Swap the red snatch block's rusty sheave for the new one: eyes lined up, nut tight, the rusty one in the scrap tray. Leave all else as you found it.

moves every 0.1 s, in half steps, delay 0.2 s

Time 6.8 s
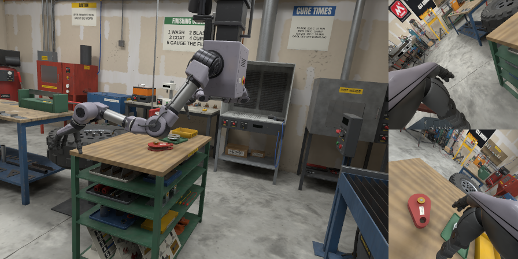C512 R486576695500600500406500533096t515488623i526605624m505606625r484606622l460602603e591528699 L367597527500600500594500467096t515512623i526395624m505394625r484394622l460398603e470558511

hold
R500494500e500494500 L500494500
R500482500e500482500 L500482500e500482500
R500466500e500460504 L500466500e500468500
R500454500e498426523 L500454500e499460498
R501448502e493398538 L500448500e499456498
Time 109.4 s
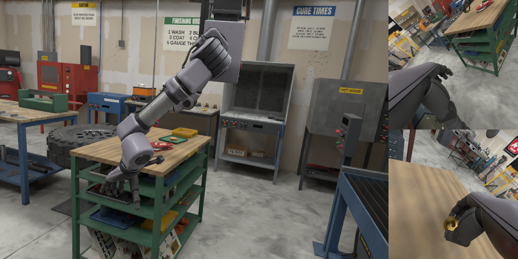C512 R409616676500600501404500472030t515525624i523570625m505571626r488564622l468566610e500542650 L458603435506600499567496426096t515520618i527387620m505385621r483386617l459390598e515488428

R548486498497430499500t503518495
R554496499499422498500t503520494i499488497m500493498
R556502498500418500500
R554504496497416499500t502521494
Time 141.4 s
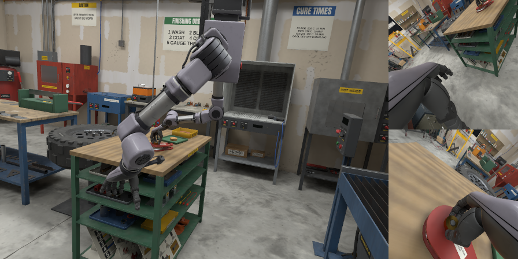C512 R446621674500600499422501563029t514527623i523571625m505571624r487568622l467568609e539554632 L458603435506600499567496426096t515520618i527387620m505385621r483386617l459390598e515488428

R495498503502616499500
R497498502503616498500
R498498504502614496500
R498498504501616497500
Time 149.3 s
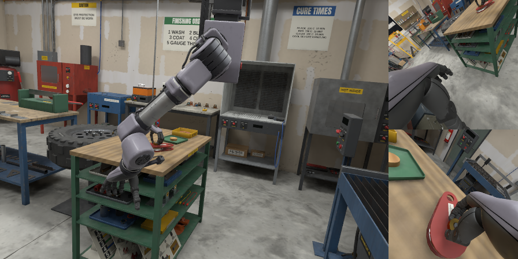C512 R445621673500600501600500499032t515525624i522566625m505576626r487572622l468566609e482535638 L458603436506600499567496426096t515520618i527387620m505385621r483386617l459390598e515488428

R500502500501436502500t500497500m500501500l499506500
R502500499500438500500i500501501m500498500
R501500497502450499500t500503500i500499501r500499500l500498500
R498500501503470501500t500506500i500495500m500496500r500495500l501494500
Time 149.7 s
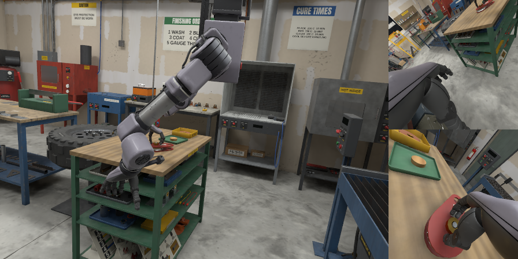C512 R446621672500600500592500540047t515517624i523579625m505580625r487577621l466576609e491542631 L459603435506600499567496426096t515520618i527387620m505385621r483386617l459390598e515488428

Rt500509500i499493500m500493500r501492500l502491500
R500500500500498500500t500509500i499490500m500490500r501490500l501495500
Rt500498500i499490500m500489500r500495500l501495500
Rt501506498i500498499m500499499r500499500l500501500
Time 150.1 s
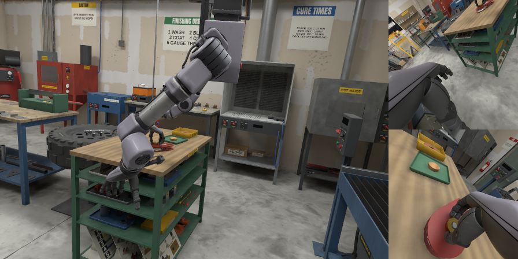C512 R445621672500600500585500552034t514523624i523572626m505573626r487569621l467569609e494544629 L458603435506600499567496426096t515520618i527387620m505385621r483386617l459390598e515488428

Rt502522494i500494498m500497498
R499500498500498500500t504537487i499489496m500495497
R501500502500500500500t504535486i499485495m500492497
R504500502500512500500t504535486i498481494m500487496r500499500l500499500
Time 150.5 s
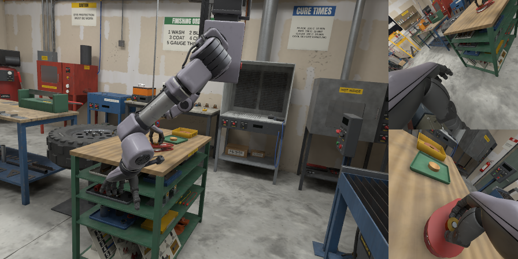C512 R445621672500600500585500553029t515526624i522569625m505573625r487568622l467569609e494544629 L458603435505600499567496426096t515520618i527387620m505385621r483386617l459390598e515488428

R504500502500524500500m500486496r500497500l501497500
R506500501500528500500
R504500500499528498500t503533486
R505500497499526498500i499484495m500486496
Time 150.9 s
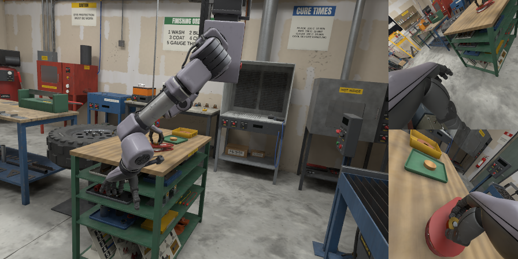C512 R445621672499600501591501541027t515528624i522567625m505573625r488566622l468567609e491542631 L458603435505600499567496426096t515520618i527387620m505385621r483386617l459390598e515488428

R505500497499522498500
R504500495499514498500t506533486m500485495r500495498
hold
hold
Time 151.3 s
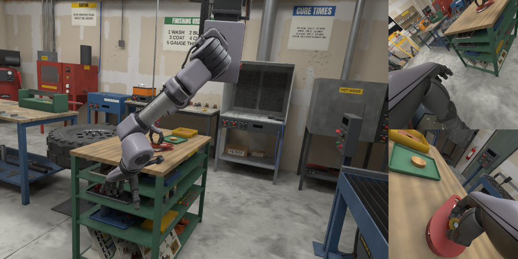C512 R445621673500600501596500527027t512528624i522565624m505574626r488566622l468566609e487539633 L458603436505600499567496426096t515520618i527387620m505385621r483386617l459390598e515488428

Rt506528490i499488496m500487496r500497499
Rt502511497i500495499m500495499r500499500
Rt499500500i500501500m500501500r500501500
Rt500499500l500501500
Ri500501500m500501500r500501500l500502500
Rt500500499m500501500r500502500
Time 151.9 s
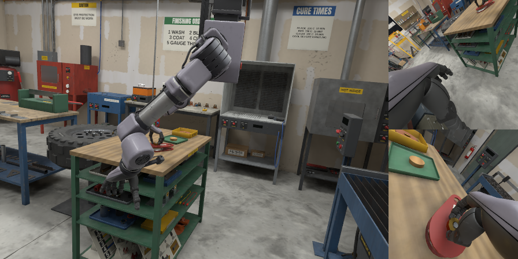C512 R445621672500600501596500527031t512525624i522567625m505575626r488566621l468567609e487539633 L458603435506600499567496426096t515520618i527387620m505385621r483386617l459390598e515488428

Rt500499500i500502500m500503500r500503500l499503500
Rt500494500i501507500m500506500r499508500l498508500
Rt502488500i501512500m500508499r499511500l498511500
R502500499t503486500i501516500m500509499r499512500l498512500
Rt502489500i501511500m500508499r499510500l499507500
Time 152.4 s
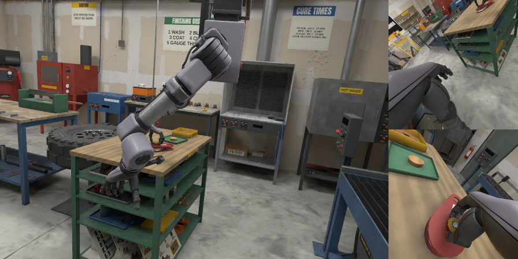C512 R445621672500600500596500527040t512521624i523572625m505579626r487572621l466573609e487539633 L458603435506600499567496426096t515520618i527387620m505385621r483386617l459390598e515488428

Rt501495500i500504500m500505500l499505500
Rm500501500l499503500
Rm500499500
Rm500497500
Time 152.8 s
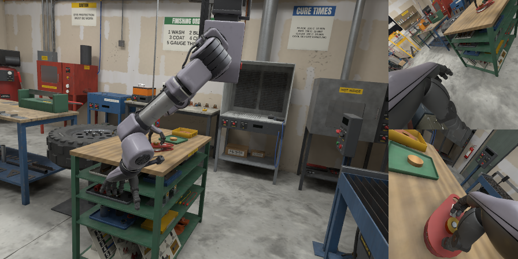C512 R445621672500600500596500527062t515509624i524584625m505588625r486584621l464584610e487540633 L458603435506600499567496426096t515520618i527387620m505385621r483386617l459390598e515488428

Rm500497500
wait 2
R500496500
R498488501
R500480500500496500500
